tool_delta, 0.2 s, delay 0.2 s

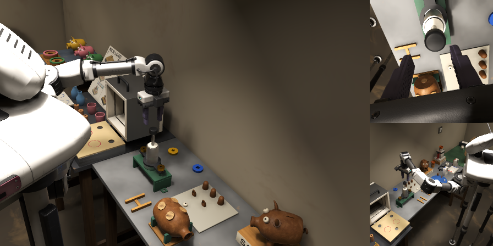R -62 722 1158, 1 100 0, 82 0 57, 49. Base. Camera 1012, 4 53 85, 100 -8 0

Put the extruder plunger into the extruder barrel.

R469424467500500500551 B500500500
